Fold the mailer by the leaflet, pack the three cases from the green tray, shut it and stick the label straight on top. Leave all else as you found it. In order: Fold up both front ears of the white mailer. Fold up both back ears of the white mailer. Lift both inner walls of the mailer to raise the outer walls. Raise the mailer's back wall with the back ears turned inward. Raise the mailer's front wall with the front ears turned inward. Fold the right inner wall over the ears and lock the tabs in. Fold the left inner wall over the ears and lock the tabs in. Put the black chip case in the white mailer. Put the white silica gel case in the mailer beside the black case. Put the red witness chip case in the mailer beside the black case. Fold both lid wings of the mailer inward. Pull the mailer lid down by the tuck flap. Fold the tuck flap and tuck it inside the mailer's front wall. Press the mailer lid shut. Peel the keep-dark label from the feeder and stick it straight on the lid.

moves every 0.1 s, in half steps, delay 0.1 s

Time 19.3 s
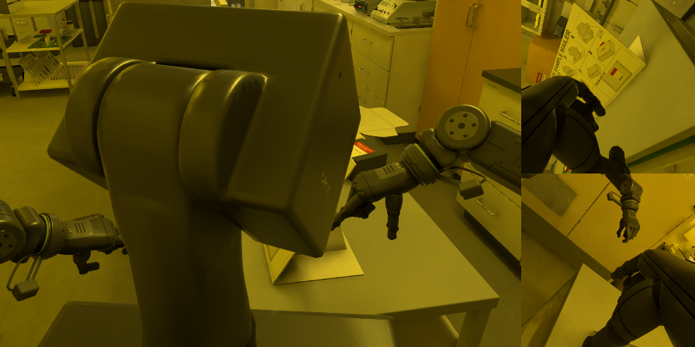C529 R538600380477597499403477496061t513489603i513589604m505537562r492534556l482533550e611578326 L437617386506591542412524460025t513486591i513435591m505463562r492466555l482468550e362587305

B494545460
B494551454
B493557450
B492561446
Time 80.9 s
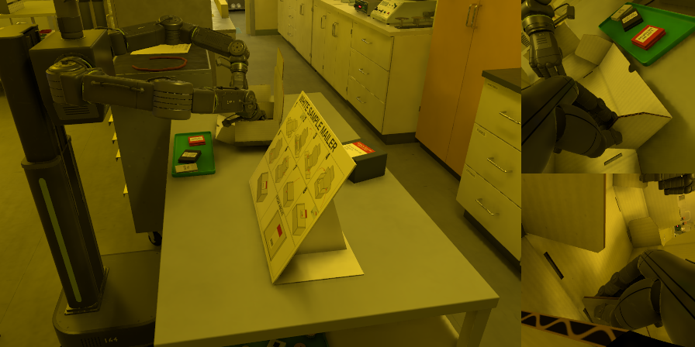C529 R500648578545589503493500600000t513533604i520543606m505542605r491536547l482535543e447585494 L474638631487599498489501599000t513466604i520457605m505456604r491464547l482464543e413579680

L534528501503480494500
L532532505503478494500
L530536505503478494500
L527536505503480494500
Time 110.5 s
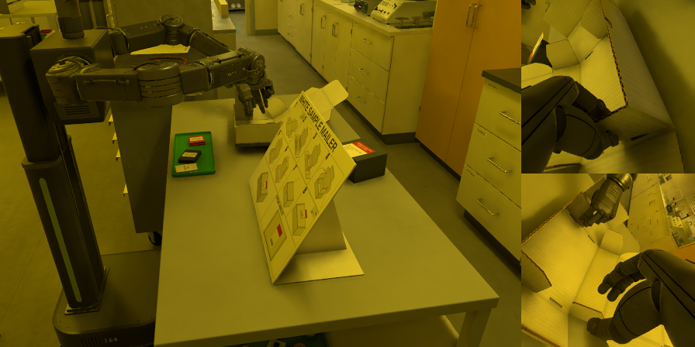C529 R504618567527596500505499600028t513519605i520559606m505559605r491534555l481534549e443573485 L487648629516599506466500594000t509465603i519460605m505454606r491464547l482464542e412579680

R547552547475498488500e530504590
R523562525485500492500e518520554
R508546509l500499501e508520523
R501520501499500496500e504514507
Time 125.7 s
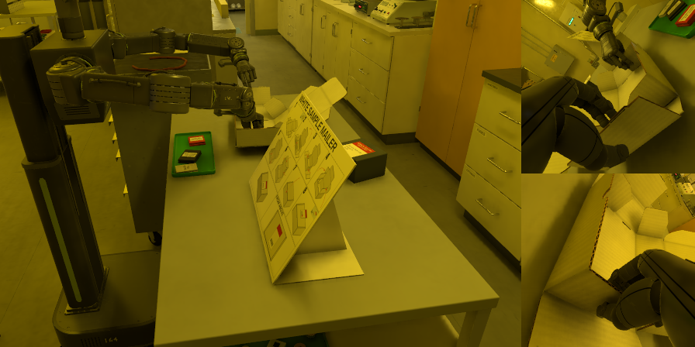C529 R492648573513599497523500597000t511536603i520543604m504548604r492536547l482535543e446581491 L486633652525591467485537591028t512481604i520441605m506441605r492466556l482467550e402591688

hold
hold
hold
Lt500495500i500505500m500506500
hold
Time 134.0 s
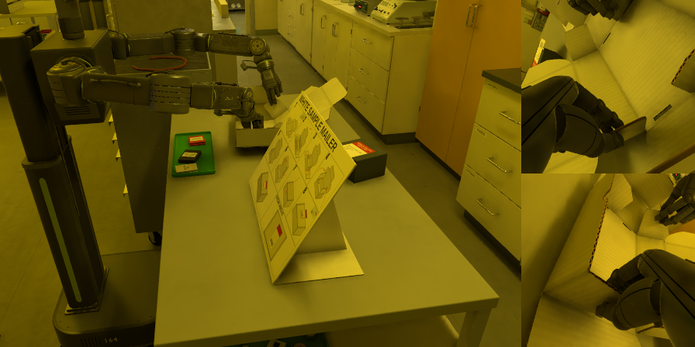C529 R492648573513599497522500598000t512536604i520543604m505548604r492536547l482535543e446581491 L511637632525596513485490598001t512469605i521456606m506454606r491466556l482468550e426586662

Lt503474487i496512495m498511493r500500498l500499498
Lt506461474i494518490m498518487l501500498
Lt508459471i494521488m499520486r500500497l501500498
Lm500520486l501500498
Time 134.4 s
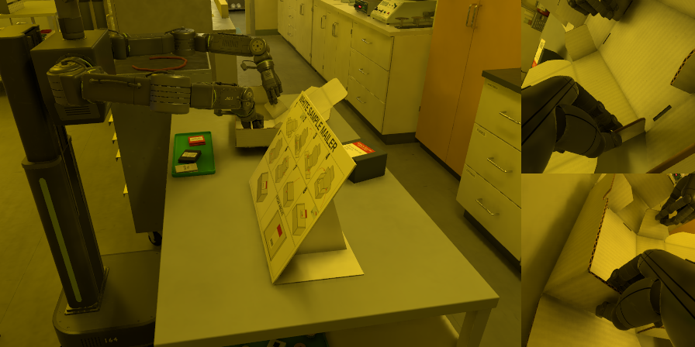C529 R492648573513599497522500597000t512536604i520543604m505548604r492536547l482535543e446581491 L511637632524596513485490598000t511467604i519458606m504455606r491466554l482467548e426587662

Li494520488r500500498
Lr500500498l500500498
Lr500500498l500500498
hold
Lt507461473r500500498l500499498
L496500501
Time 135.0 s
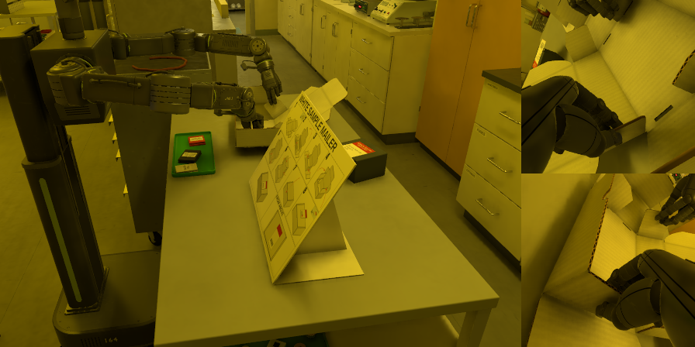C529 R492648573513599497522500598000t512536604i520543604m505548604r492536547l482535543e446581491 L511637632525596513485491598000t512466604i520458605m505455605r492467551l482467545e426587662

L486500494r500499498l500499498
L475500488501500501500
L464504485
L458510487r500499499l500499499
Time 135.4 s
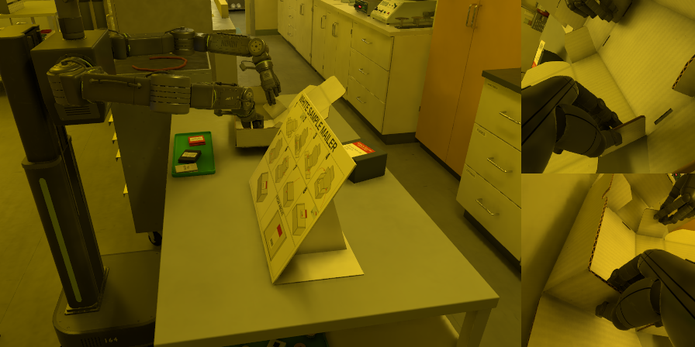C529 R492648573513599497522500597000t512536604i520543604m505548604r492536547l482535543e446581491 L509637631525596513485490598000t512466604i520457605m505456605r492466549l482466543e425586664

L459516492
L459520495500500503500
L463526496i494522488m499517489r500499499e482504522
L465530498
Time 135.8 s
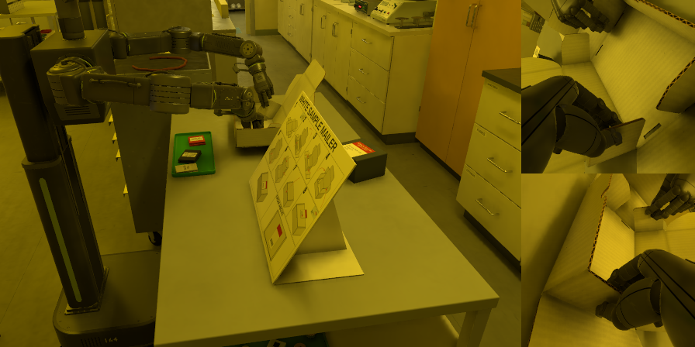C529 R492648573513599497522500597000t512536604i520543604m505548604r492536547l482535543e446581491 L502639629525596514485490598000t512466604i520457606m505457604r492465548l482465543e421587670

Rt514538472i496483491m499479485 L469532499
R500508500500500503500 L473534501498500504500
R500508500500500511500 L482526501
R503508500498502521500
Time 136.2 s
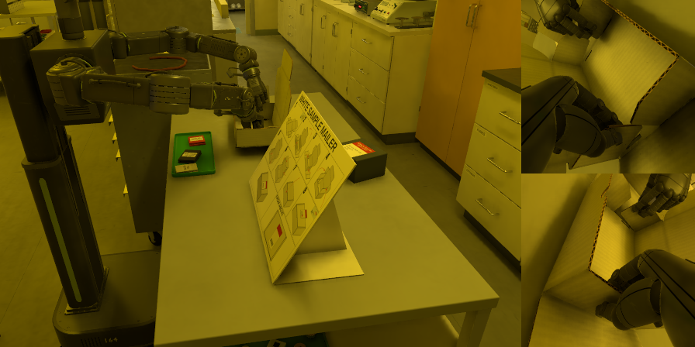C529 R492648573512599497522500598000t512536604i519543604m505548604r492536547l482535543e446581491 L497643628524596513485490598000t513466604i520457606m505457603r492464547l482465542e418587674

R503508500496502528500 Li494522487m499516491
R503508500498500532500
R503508500498500532500e512520533
R503510500498500532500e510518534
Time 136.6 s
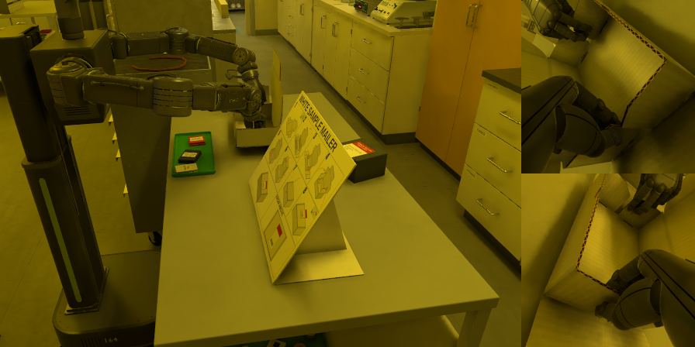C529 R492647573498600496522504597000t512535604i519543604m505548603r492536547l482535543e447584494 L496645628524596513485491598000t513466604i520457606m505457604r492464547l482465542e418588675

R503512500496502525500
Rt507539473i497482490m499483491
hold
hold
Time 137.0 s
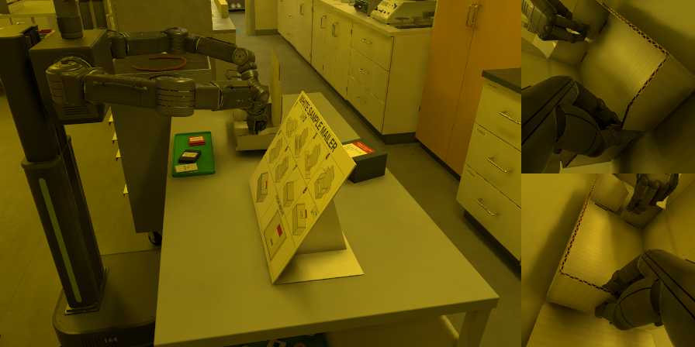C529 R492647573487599496521507597000t512535604i518543604m505547603r492536547l483535541e448585497 L496645628524596513485491598000t513466604i520457606m505457604r492464547l482465542e418588674

hold
hold
hold
R497508494503498492500 Lt506461472m499515491
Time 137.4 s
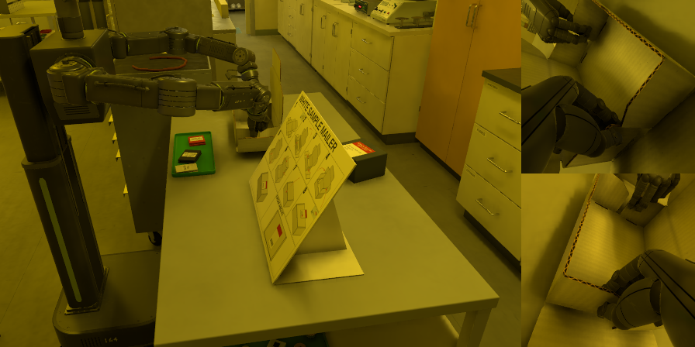C529 R492647574485599495521508597000t510536603i519543604m506548603r492536548l482535542e449585498 L496645629523596513485491598000t513466604i520457606m505457604r492464547l482465542e418588675

R495508494505496479500
R495508494511492476500
R495508494515488481500i496482489m498481489
R497508494517484486500
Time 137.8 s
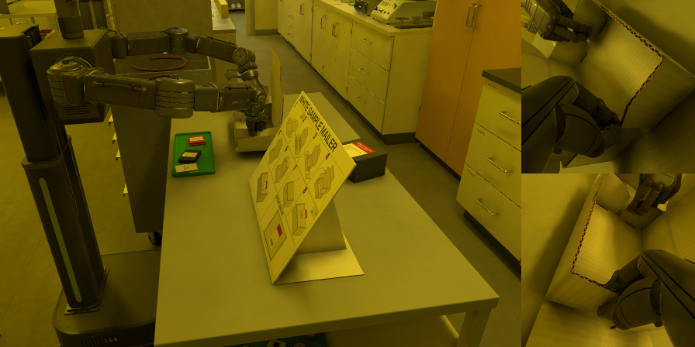C529 R492648573494600498520503598000t510537603i519543604m506548604r492536548l482535543e448585495 L496645629523596513485491598000t512466604i520457606m505457604r492464547l482465542e418588675

R497508494519482491500
R497508494519482493500
R497508494518482496500
R497508494520482498500 Lt505461472i493523487m499514492
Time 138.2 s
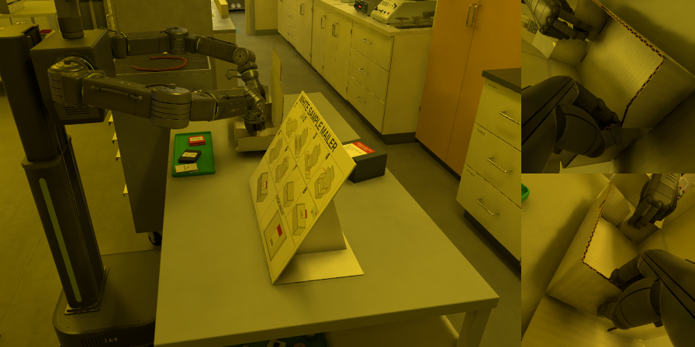C529 R492648573501600509510491599000t510537603i520544604m505547604r492536548l482535543e446590490 L496645628523596513485491598000t512466604i520457606m504457604r492464547l482465542e418588675

R497508494520482501500
R500508494521486511500t509536474i494479488
R500508494521488519500
R502508496515492524500
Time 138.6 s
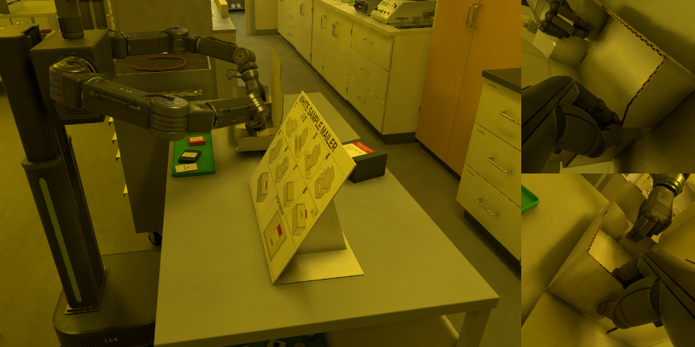C529 R492648573499598521500479598000t511538603i520545605m505548604r492536548l482535543e444596489 L496645628523596513485491598000t512466604i520457606m505457604r492464547l482465542e418588675

R501508499506496524500
R501510499502498523500
R503512497499500520500t508535476i494477487m499481488
R503514497500500517500e506504521 Lm498514493
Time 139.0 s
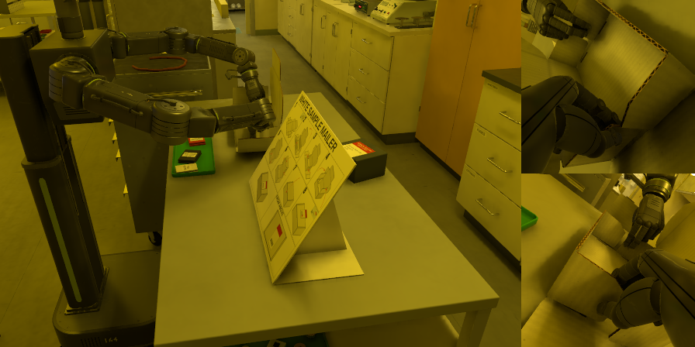C529 R492647573486595527500473596000t511538603i520546605m505548604r492536547l483535542e445599492 L495645629524596513485491598000t512466604i520457606m505457604r492464547l482465542e418588675

Re508498517
hold
R499510499
hold
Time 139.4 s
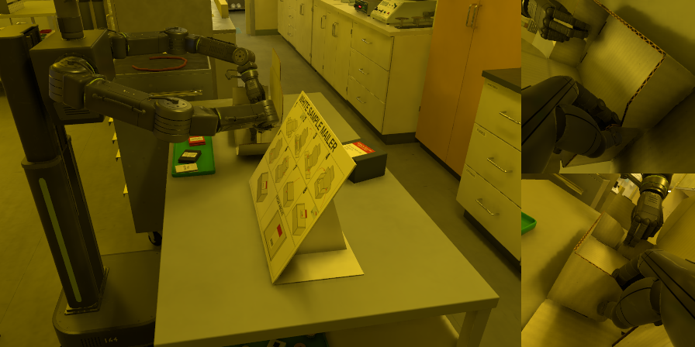C529 R492648573481595527501473596000t511538603i520546605m505548604r492536547l482535542e446599494 L496645629523596513485491598000t512466604i520457606m506457604r492464547l482465542e418588675

R497508500500500503500
R496508498500500492500
R493508498501500477500
R492506497501500466500t508534476i494476486
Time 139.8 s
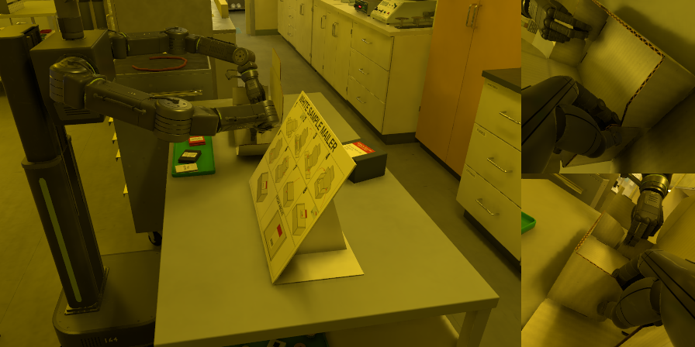C529 R492648573482595527501473596000t511538603i520546605m505548604r492536547l482535543e446598494 L496645629523596513485491598000t512466604i520457606m506457604r492464547l482465542e417588675

R490506498500500462500
R490506498503498462500
R490506501505498465500
R491506503506498475500 L504502502
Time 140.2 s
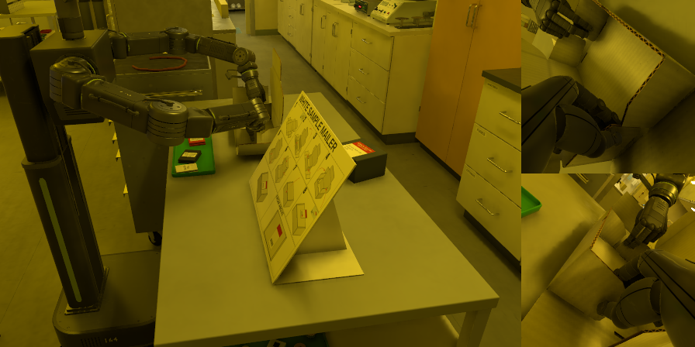C529 R492648573506596528494472596000t511538603i520546605m505548604r492536547l482535543e442598486 L496644628523596513485491598000t512466604i520457606m506457604r492464547l482465542e417588675

R493508504506498486500 L510494502
R496508507t507534477m499480487 L514490500
R497508508 L516488502
L511492500
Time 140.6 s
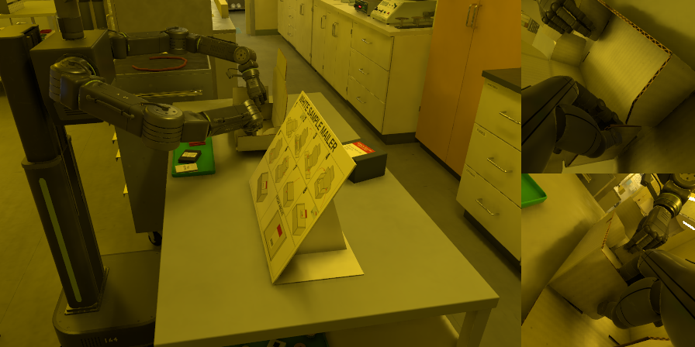C529 R491648573514594531492470595000t511538603i520545605m505548605r492536547l482535543e441599484 L497643629523596513485491598000t512466604i520457606m506457605r492464547l482465542e418588674

hold
Rm499479486 L500504500
L493512498
L489518500
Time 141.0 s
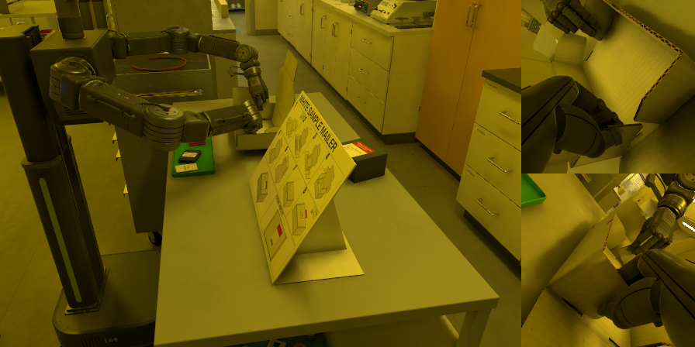C529 R491648574514594531491470595000t511538603i520545605m505548605r492536547l482535543e441599485 L498642629523597513485491598000t512466604i520457606m506457605r492464547l482465542e419587673

L486522500
hold
L494514500
hold
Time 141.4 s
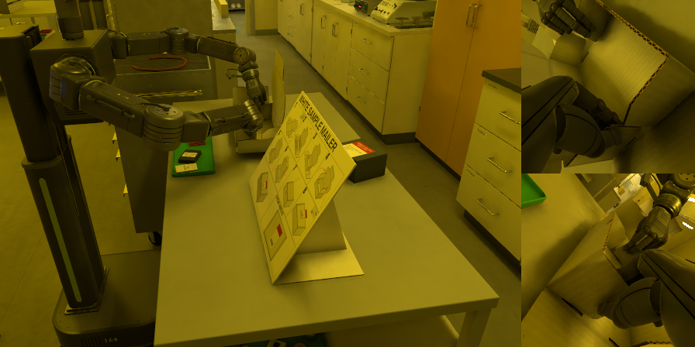C529 R491648574514594531491470595000t510538603i520545605m505548605r492536547l482535543e441599485 L496644628523596513485491598000t512466604i520457606m506457605r492464547l482465542e418588674

Rt508533478i494476486m498479485 Lt506461472m498513492
hold
hold
R499504496501500499500
R500502486503500500500
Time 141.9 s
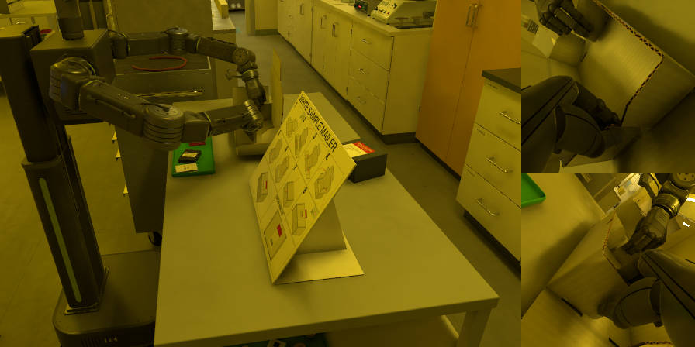C529 R491648574514594531491470595000t511538603i520545605m506548605r492536547l482535543e441599485 L496645628523596513485491598000t512466604i520457606m505457604r492464547l482465542e418588675

R502502479504500502500
R502504476506500503500
R502504482504500513500 Li492523486m499513494
R503506489504498524500i494475484m497481487
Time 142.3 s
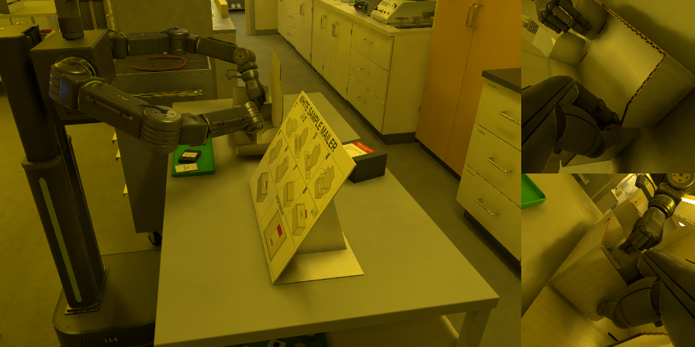C529 R492647572513593533492468594000t512537603i520546605m506547604r492536547l482535543e440600483 L496645629523596513485491598000t512466604i520457606m505457604r492464547l482465542e418588675

R504506496502498531500
R504506499500498533500
R501506499499500528500e518498530
R501506499499500525500
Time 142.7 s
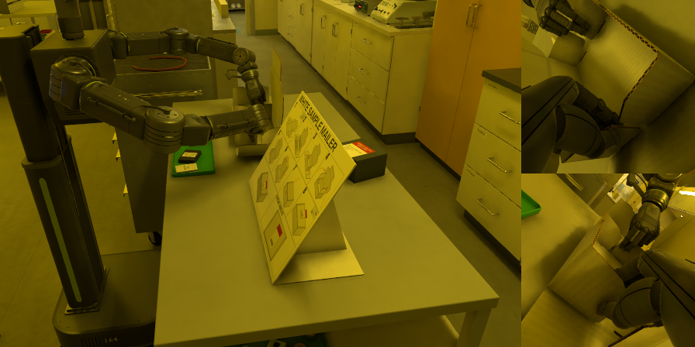C529 R492648571498594534497466594000t512538603i520546605m506547604r492536547l482535543e441601486 L496645628523596513485491598000t512466604i520458605m505456605r492464547l482465542e418588675

R500506503501500518500
R498506507
R497506511
R498506513
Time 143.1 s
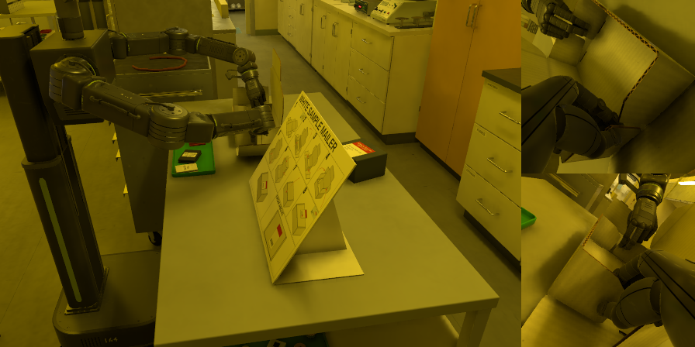C529 R492648571488593534501466594000t511538603i520546605m506547604r492536547l482535543e443601490 L496645628523596513485491598000t512466604i520458605m505456605r492464547l482465542e418588675

R498506516497498503500
R498506516t508532479m497480486
R498504516
R497504514499500501500
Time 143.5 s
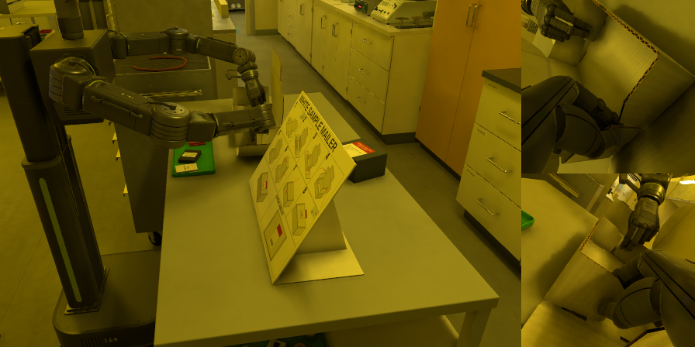C529 R492648573487594533501467594000t511538603i520545605m506548604r492536547l482535543e444601492 L496645628523596513485491598000t512466604i520458605m505457605r492464547l482465542e418588675

R498506510t509532479m497478485
hold
R500506503
hold
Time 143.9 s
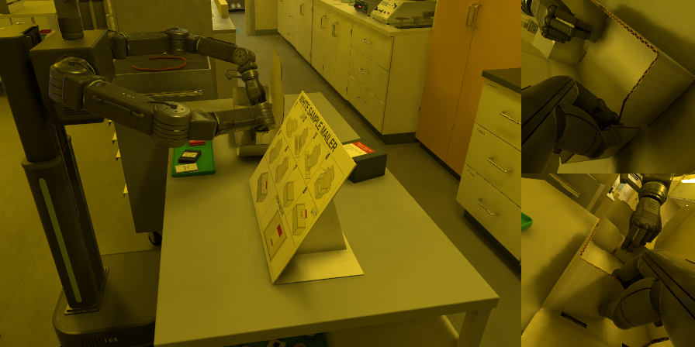C529 R492648575486594532501468595000t509538603i520544604m506549605r492536547l482535543e444601493 L496645628523596513485491598000t512466604i520458605m505457605r492464547l482465542e418588675

hold
R499504501499500484500
R496502501499498470500t511532480i495477486m497477484
R490500498503500462500 L499506501501502501500
R487498495505502465500 L499506501501504501500
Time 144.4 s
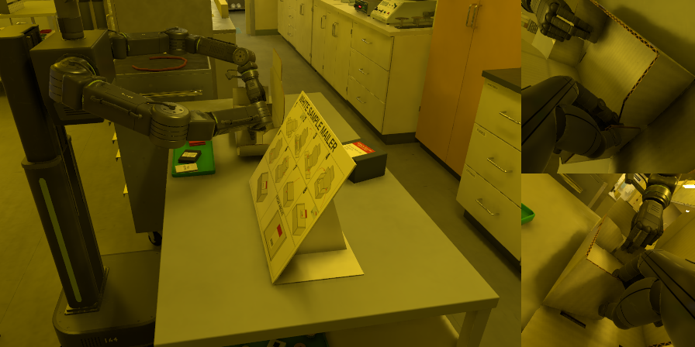C529 R492648575496595532497468595000t509538603i519543604m506549605r492536547l482535543e444600491 L496645628523596513485491598000t512466604i520458605m505457605r492464547l482465542e418588675

R483498491511506476500 L499506501501508501500
R481500488514506489500t512533478i496478486m497477483 L500506500501508501500
R479502484518508499500 L500506500501510501500
R478504482520508503500 L500506500501510501500
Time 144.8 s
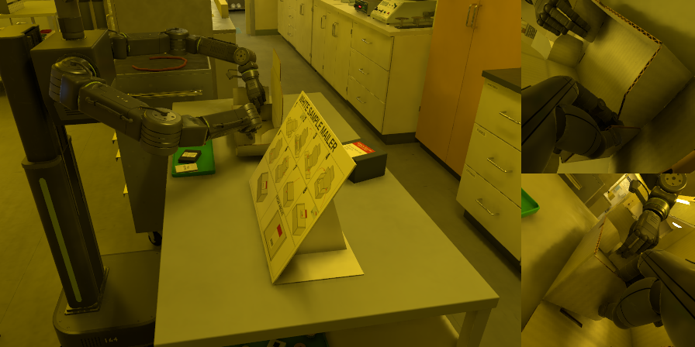C529 R490647574510592538496462592000t509538603i519544604m506549605r492536547l482535543e440602483 L496645629524596512489490599000t512466604i520458605m505457605r492464547l482465542e418589674

R478508482521508505500 L500506500501510501500
R478508485518506505500e475522477 L500506500501510501500
R485508490514502503500 L500506503
Ri496478487
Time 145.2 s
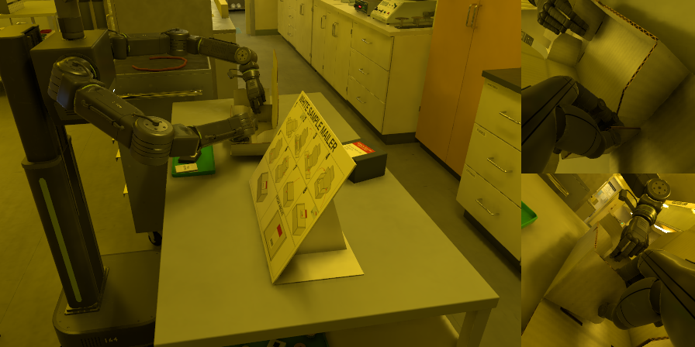C529 R487647572510588546501453588000t509537603i519544604m506548604r492536547l482535543e435605478 L496644628525596511495490599000t511466604i520458605m505455605r492464547l482465542e418589673

Li492523486m499515491
hold
hold
R486506502506502500500 L503506506501504501500
R479506506506506500500 L501506510501508501500
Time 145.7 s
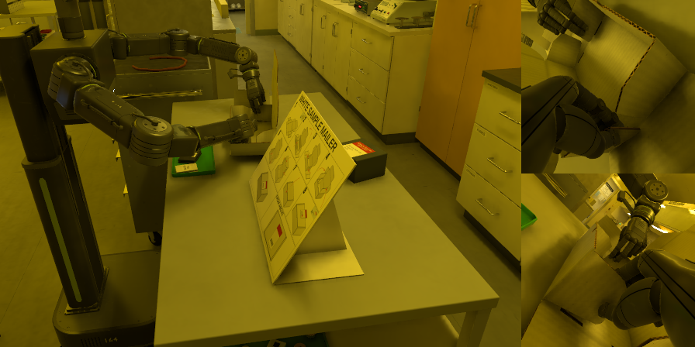C529 R487647571510588547502453588000t509537603i519544604m506548604r492536547l482535543e435605477 L496644628525596510496490599000t510466603i520458605m505455605r492464547l482465542e419589673

R476506512506508500500 L501508513501510501500
R476506515506508500500t514533478i496478487m497477482 L501508513501510501500t509462473m499517491
R481506512 L501508513
R487506507504502502500
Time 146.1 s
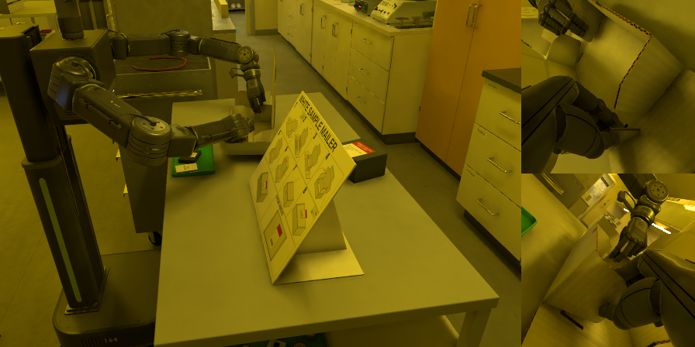C529 R484647573513587547507452588000t509537603i519543604m506548605r492536547l482535543e434604476 L496644629525596509502491600000t510466603i520458605m505454605r492464547l482465542e419590673

hold
L499506501
L497506497
L496506493
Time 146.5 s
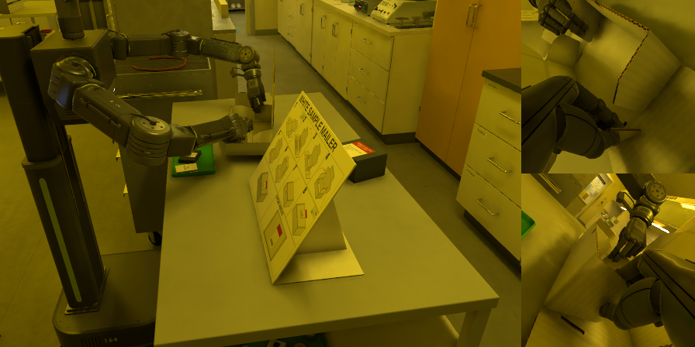C529 R483647574513587547508452587000t508538603i519543604m506549605r492536547l482535543e434604475 L496644630525597508503491600000t510465603i520458605m506454606r492464547l482465542e419590672

L495508489
R496504498t515533478i496479488m497476480 L496510487
R497504494503498500500 L496510490
R497504489500496500500
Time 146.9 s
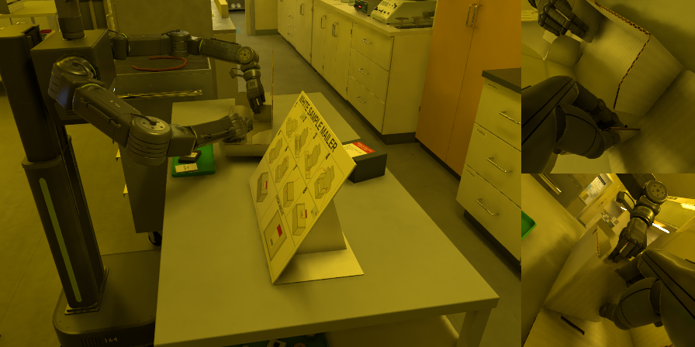C529 R483647574513587547508452587000t508538603i519543604m506549605r492536547l482535543e434604475 L496645629525597508503491600000t511466603i520458605m506455605r492464547l482465542e419590672

R496504484 Lt510461472
R495504483
hold
R496506493
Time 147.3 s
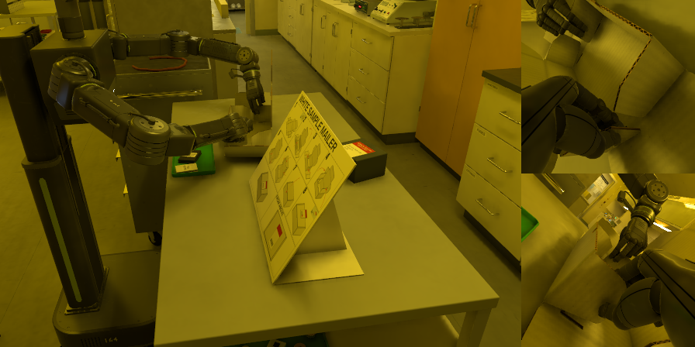C529 R483647572513588546507453588000t509537603i519544604m505548604r492536547l482535543e433603475 L495645628525596509503490600000t511466604i520458605m506455605r492464547l482465542e419590672

hold
hold
hold
R494504497t508519491i498489495m499487492 L500506500t505478490i496512494m498509496
